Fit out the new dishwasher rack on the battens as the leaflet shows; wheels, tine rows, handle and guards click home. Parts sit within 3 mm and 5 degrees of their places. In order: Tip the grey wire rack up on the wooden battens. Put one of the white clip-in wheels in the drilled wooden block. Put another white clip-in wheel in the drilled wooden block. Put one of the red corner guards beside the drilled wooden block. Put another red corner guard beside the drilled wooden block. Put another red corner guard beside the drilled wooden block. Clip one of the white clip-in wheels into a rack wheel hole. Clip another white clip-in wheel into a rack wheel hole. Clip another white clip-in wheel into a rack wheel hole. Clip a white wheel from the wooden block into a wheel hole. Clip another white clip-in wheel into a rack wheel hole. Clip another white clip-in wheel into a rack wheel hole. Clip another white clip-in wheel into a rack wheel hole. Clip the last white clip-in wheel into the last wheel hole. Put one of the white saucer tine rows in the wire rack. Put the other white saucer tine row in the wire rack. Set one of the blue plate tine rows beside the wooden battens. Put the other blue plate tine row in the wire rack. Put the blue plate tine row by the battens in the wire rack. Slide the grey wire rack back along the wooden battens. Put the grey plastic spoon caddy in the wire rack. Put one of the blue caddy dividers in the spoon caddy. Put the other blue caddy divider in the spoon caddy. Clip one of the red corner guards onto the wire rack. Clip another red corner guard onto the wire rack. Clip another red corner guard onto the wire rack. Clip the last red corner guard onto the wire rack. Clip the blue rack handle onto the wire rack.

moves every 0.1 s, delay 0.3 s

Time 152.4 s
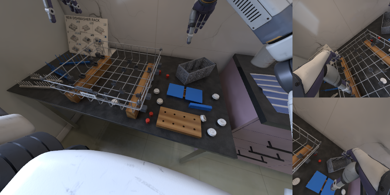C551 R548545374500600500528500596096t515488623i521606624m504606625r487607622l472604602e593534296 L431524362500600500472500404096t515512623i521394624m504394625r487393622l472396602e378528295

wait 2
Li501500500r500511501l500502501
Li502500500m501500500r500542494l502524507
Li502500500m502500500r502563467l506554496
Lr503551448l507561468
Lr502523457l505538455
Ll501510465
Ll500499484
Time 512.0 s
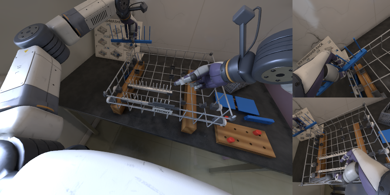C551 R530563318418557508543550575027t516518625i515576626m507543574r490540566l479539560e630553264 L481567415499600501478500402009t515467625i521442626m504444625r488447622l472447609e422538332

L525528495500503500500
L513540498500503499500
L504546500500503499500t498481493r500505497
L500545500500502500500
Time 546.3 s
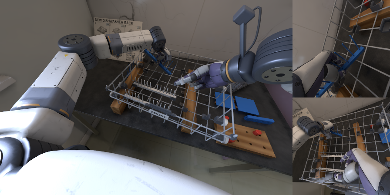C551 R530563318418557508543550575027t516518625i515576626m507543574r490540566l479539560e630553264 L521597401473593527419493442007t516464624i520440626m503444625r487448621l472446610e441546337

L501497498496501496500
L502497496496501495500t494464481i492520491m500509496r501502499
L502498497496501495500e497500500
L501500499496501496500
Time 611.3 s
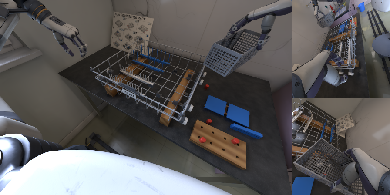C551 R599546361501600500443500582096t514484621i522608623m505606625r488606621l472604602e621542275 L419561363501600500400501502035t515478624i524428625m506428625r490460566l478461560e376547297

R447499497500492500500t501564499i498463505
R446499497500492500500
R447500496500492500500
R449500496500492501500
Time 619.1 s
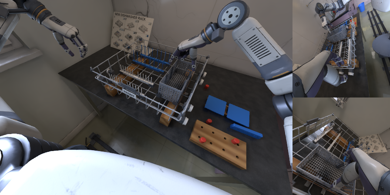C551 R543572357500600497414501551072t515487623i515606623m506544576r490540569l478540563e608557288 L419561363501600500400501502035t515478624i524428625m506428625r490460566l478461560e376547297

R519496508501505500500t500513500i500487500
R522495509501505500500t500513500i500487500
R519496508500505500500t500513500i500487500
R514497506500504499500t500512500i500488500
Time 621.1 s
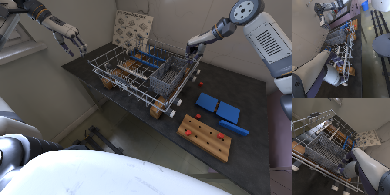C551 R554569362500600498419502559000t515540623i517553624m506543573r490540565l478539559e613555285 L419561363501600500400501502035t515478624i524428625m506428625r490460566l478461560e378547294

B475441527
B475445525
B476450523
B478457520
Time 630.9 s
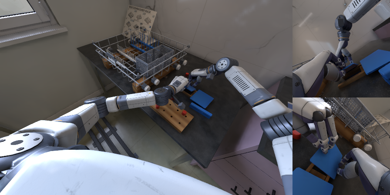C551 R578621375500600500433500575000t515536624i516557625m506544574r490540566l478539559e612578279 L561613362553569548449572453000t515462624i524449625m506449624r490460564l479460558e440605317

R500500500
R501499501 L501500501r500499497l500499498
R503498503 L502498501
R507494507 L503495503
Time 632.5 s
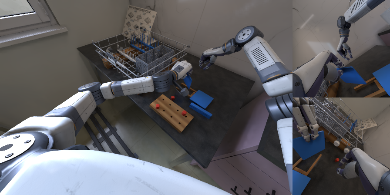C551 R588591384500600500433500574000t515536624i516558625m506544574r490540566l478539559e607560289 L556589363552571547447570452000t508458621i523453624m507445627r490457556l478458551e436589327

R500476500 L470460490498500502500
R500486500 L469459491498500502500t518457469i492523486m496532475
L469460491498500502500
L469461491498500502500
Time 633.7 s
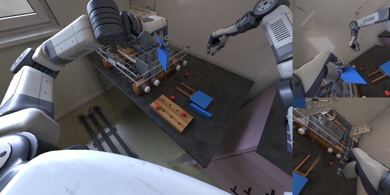C551 R588570384500600500433500574000t515536624i516558625m506544574r490540566l478539559e604548292 L514546350540584536438554443000t509458621i523453625m507445627r490457556l478458551e404553325

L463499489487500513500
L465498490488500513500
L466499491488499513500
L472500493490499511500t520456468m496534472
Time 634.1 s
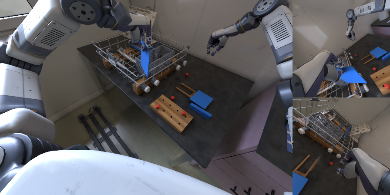C551 R588570384500600500433500574000t515536624i516558625m506544574r490540566l478539559e604548292 L497546345521596520431529434000t509458622i523452625m507445627r490457556l478458551e397546320

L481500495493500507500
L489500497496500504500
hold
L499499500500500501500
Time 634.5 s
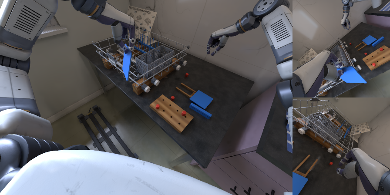C551 R588570384500600500433500574000t515536624i516558625m506544574r490540566l478539559e604548292 L482545340504600504428505431000t510458622i523452625m507445627r490457556l478458551e393543317

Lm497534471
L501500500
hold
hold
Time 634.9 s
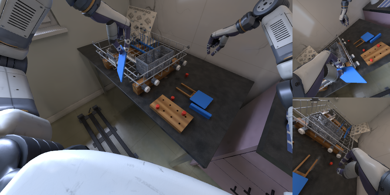C551 R588570384500600500433500574000t515536624i516558625m506544574r490540566l478539559e604548292 L479545339500600500428500431000t510458622i523452625m507445627r490457556l478458551e392542316

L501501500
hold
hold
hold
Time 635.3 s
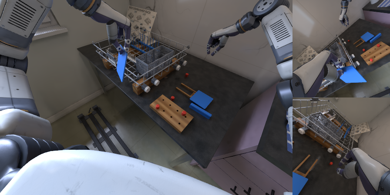C551 R588570384500600500433500574000t515536624i516558625m506544574r490540566l478539559e604548292 L479545339500600500428500431000t510459622i523452625m506446626r490457556l478458551e393542316

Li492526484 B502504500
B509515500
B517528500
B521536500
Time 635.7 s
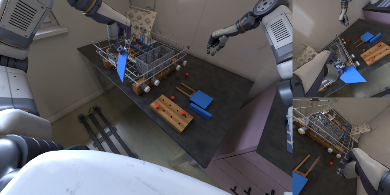C551 R588570384500600500433500574000t515536624i516558625m506544574r490540566l478539559e604548292 L480546339500600500428500431000t510459622i523452625m506446626r490457556l478458551e393542316

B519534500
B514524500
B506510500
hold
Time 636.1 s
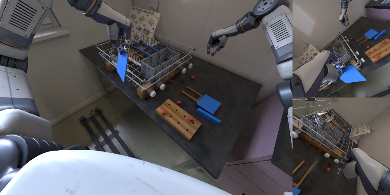C551 R588570384500600500433500574000t515536624i516558625m506544574r490540566l478539559e606548289 L480546339500600500428500431000t510459622i523451625m506446626r490457556l478458551e395542314

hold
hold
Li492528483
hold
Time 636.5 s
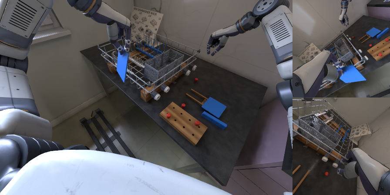C551 R588570384500600500433500575000t515536624i516558625m506544574r490540566l478539559e603548292 L480546339500600500428500431000t511459622i523451625m506446626r490457556l478458551e392543317

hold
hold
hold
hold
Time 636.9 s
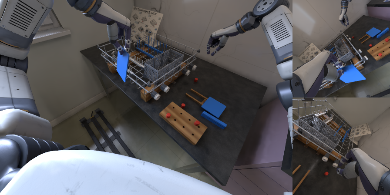C551 R588570384500600500433500574000t515536624i516558625m506544574r490540566l478539559e604548291 L480546339500600500428500431000t511459622i523451625m506446626r490457556l478458551e393542316

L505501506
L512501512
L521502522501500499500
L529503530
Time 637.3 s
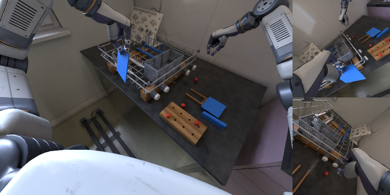C551 R588570384500600500433500574000t515536624i516558625m506544574r490540566l478539559e604548292 L480546340500600500428500431000t511459622i523450625m506446626r490457556l478458551e393542316

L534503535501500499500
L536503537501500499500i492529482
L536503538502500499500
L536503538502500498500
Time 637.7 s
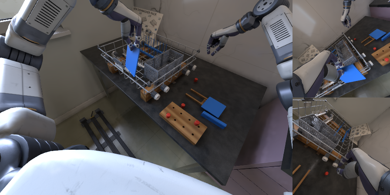C551 R588570384500600500433500574000t515536624i516558625m506544574r490540566l478539559e604548292 L490547350501600501428501431000t511459622i523450625m506446626r490457556l478458551e400543322

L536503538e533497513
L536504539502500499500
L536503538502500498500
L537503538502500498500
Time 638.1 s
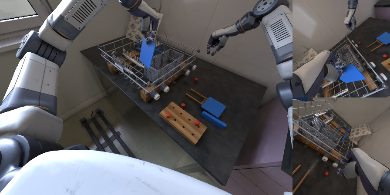C551 R588570384500600500433500574000t515536624i516558625m506544574r490540566l478539559e604548292 L505548367503600502428503431000t511459622i523450625m506446626r490457556l478458551e415543331

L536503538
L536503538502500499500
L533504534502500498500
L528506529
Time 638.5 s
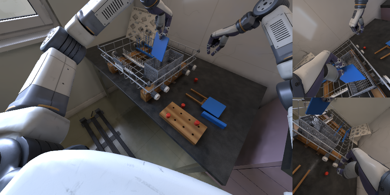C551 R588570384500600500433500574000t515536624i516558625m506544574r490540566l478539559e604548292 L521550383504600504428506431000t511459622i523450625m506446626r490457556l478458551e432541335

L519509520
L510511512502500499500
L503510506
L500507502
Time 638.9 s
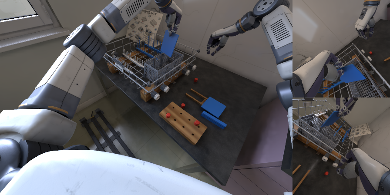C551 R588570384500600500433500574000t515536624i516558625m506544574r490540566l478539559e604548292 L534552397505600505428507431000t511459622i523450625m506446626r490457556l478458551e450540337

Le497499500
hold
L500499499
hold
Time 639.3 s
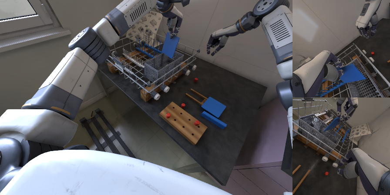C551 R588570384500600500433500574000t515536624i516558625m506544574r490540566l478539559e604548292 L536556399506600506428509431000t511459622i523450625m506446626r490457556l478458551e453542337

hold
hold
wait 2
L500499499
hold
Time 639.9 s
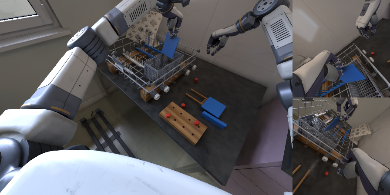C551 R588570384500600500433500574000t515536624i516558625m506544574r490540566l478539559e604548292 L536556399506600506428509431000t511459622i523450625m506446626r490457556l478458551e452541337

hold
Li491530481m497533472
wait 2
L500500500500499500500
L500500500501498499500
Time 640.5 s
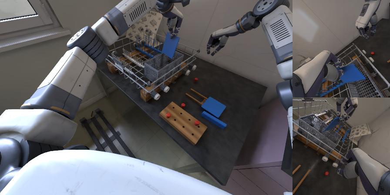C551 R588570384500600500433500574000t515536624i516558625m506544574r490540566l478539559e604548292 L536556399506600506428509431000t511459622i523451625m506446626r490457556l478458551e452541337

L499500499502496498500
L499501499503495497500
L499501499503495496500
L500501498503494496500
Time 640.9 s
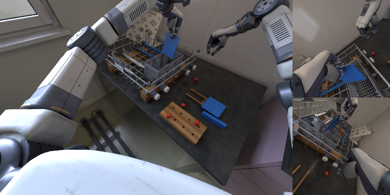C551 R588570384500600500433500574000t515536624i516558625m506544574r490540566l478539559e604548292 L536556399506600507429509431000t511459622i524451625m506446626r490457556l478458551e452541337

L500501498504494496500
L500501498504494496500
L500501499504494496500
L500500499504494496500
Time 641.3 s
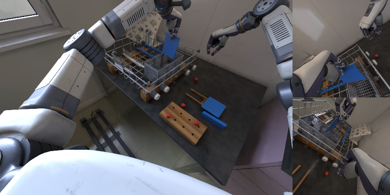C551 R588570384500600500433500574000t515536624i516558625m506544574r490540566l478539559e604548292 L536556399511599511434516426000t511459622i524451625m507446626r490457556l478458551e448543337

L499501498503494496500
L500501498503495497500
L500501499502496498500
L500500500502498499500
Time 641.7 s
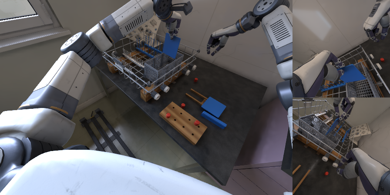C551 R588570384500600500433500574000t515536624i516558625m506544574r490540566l478539559e604548292 L536556398516597520444525421000t511459622i524451625m507446626r490457556l478458551e444546337

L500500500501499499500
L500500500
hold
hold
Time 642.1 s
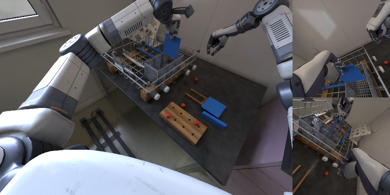C551 R588570384500600500433500574000t515536624i516558625m506544574r490540566l478539559e604548292 L536557398518595524449530419000t511459622i524451625m506446626r490457556l478458551e442547337

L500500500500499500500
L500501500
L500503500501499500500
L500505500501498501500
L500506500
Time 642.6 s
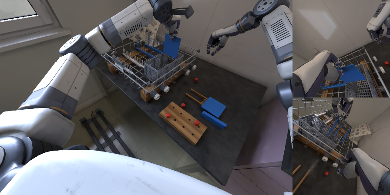C551 R588570384500600500433500574000t515536624i516558625m506544574r490540566l478539559e604548292 L536557398518595524450530419000t511459622i524451625m506446626r490457556l478458551e442547337

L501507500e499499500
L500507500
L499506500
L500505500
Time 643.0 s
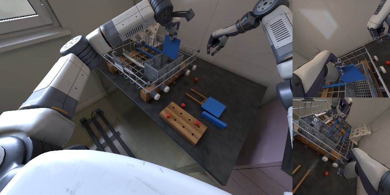C551 R588570384500600500433500574000t515536624i516558625m506544574r490540566l478539559e604548292 L536559398517595526452531418000t511459622i524451625m507446626r490457556l478458551e442548337

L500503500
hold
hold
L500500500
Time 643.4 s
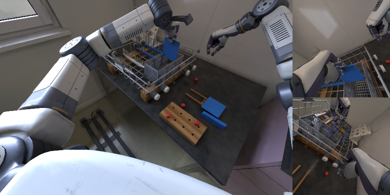C551 R588570384500600500433500574000t515536624i516558625m506544574r490540566l478539559e604548292 L536562398517595525452530418000t511459622i524451625m507446626r490457556l478458551e442549337

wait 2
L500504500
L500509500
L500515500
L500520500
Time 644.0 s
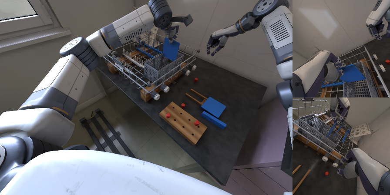C551 R588570384500600500433500574000t515536624i516558625m506544574r490540566l478539559e604548292 L536562398517595525452530418000t511459622i524451625m507446626r490457556l478458551e441549337

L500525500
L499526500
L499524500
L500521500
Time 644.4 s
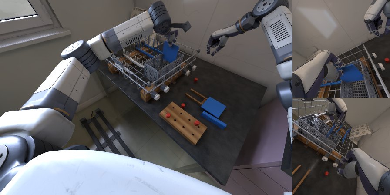C551 R588570384500600500433500574000t515536624i516558625m506544574r490540566l478539559e604548292 L536568398517595525452530418000t511459622i524451625m507446626r490457556l478458551e441552337

L500517500
L500511500
L500507500
L500504500
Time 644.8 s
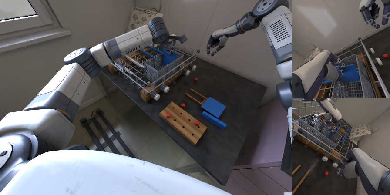C551 R588570384500600500433500574000t515536624i516558625m506544574r490540566l478539559e604548292 L536578398517595525452530418000t511459622i524451625m507446626r490457556l478458551e439558337

L500502500
hold
hold
Lt511474488i495516492m498519488
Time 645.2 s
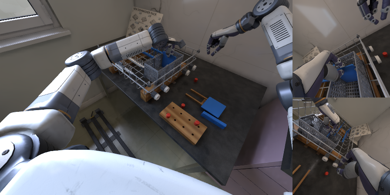C551 R588570384500600500433500574000t515536624i516558625m506544574r490540566l478539559e604548292 L535582398517595525452530418000t511459622i524451625m507446626r490457556l478458551e439560336

Lt500501500i500501500m500501500
Lt500502500i500498500m500498500
Lt501504500i500495500m500496500
Lt502509500i500488499m500490498r500501502l500501501
Lt504512501i501482499m499489498r500500504l500500503
Lt503507502i500490500m500494500r500501505l500501504
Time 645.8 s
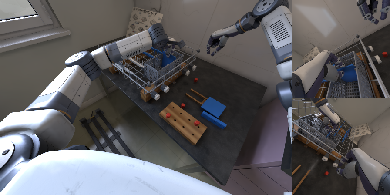C551 R588570384500600500433500574000t515536624i516558625m506544574r490540566l478539559e604548292 L535582398517595526452530418000t510462622i524449626m507444627r490457556l478458551e439560336

Lm500499500r500503505
Lt501499501r500503504l501502505
Lm500501500r500502503l501502503
Lt501499500i500501500r500500502l501501503
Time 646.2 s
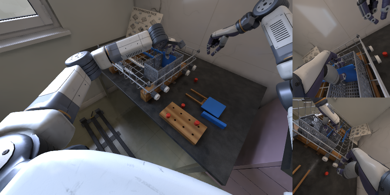C551 R588570384500600500433500574000t515536624i516558625m506544574r490540566l478539559e604548292 L535582398517595525452530418023t514472624i524434625m506434625r490458560l478459555e439560336

Lr500500502
hold
Lr500499501l500500501
hold
R501503497 L500498500
R504507491 L500495500
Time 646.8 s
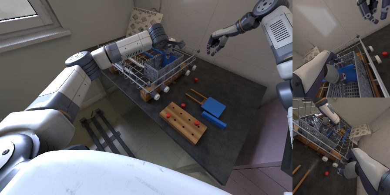C551 R588570384500600500433500574000t515536624i516558625m506544574r490540566l478539559e604548292 L536582398517595525452530418020t515471624i524436625m506435625r490461565l479461559e439560336

R509515482 L501489500e501491501
R514522473 L501482500e500486501
R518529466 L503478496500500499500t500510500i500490500m500490500e501487501
R519531463 L506478489501501499500e503491501
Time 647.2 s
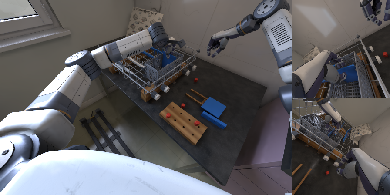C551 R589572382500600500433500574000t515536624i516558625m506544574r490540566l478539559e606550290 L536581398517595525452530418020t515471624i524436625m506435625r490460566l478461560e439560336

R518532461 L512482479502502499500
R518532461 L518489469504503497500
R519533461 L523495461504504497500
R519532462 L525499457504504497500
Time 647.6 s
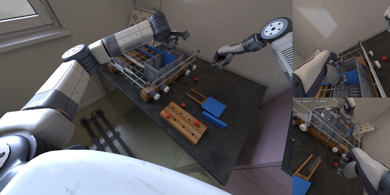C551 R597584367500600500433500575000t515536624i516558625m506544574r490540566l478539559e620561276 L537571395518595526451532419037t515479624i524427625m506427625r490460566l478461560e439555337

R518533463 L526500455505504496500
R517532465 L526501455505504496500e514506500
R514531472 L526504456505505496500e516504500
R509528483 L526507457505505497500
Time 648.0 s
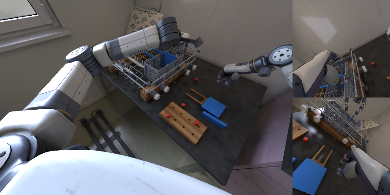C551 R605599350500600500433500575000t515536624i516558625m506544574r490540566l478539559e630570258 L548569378524592531449540424040t515481624i524426625m506426625r490460566l478461560e442556337

R504523492 L524514459504504497500
R502516497 L523520462504504496500
R500509499e501498498 L522526463504505496500
Re501497500 L521529463505505496500
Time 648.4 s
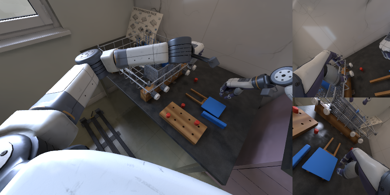C551 R610611340500600500433500575000t515536624i516558625m506544574r490540566l478539559e635574244 L559571359531588537446548431040t515481624i524426625m506426625r490460566l478461560e449559337

R500500501 L521531463505504496500
L521531464505504496500e521524491
L522531464505505497500e521522490
L521531464504505497500e521524488
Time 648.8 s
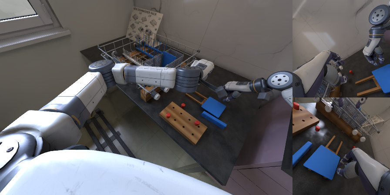C551 R610614339500600500433500574000t515536624i516558625m506544574r490540566l478539559e635574243 L569582343539583540445556438040t515481624i524426625m506425625r490460566l478461560e457568335

L520530467504504496500e520524487
L518530471504503497500e519522486
L513529478503503498500e513520487
L507526486502502498500e505516491
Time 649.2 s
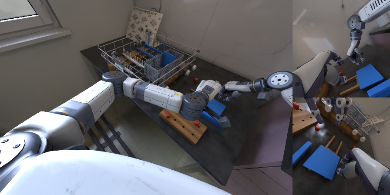C551 R610615340500600500433500574000t515536624i516558625m506544574r490540566l478539559e635574243 L579595328546578543444563446040t515481624i524426625m506425625r490460566l478461560e466578331

L503521493
L502514498
L501508500
L500503500
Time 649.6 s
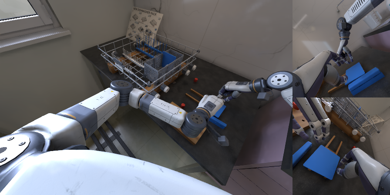C551 R610615340500600500433500574000t515536624i516558625m506544574r490540566l478539559e635574243 L584607320550574545445567451040t515481624i524426625m506425625r490460566l478461560e472587326

hold
L499500501
hold
hold
hold
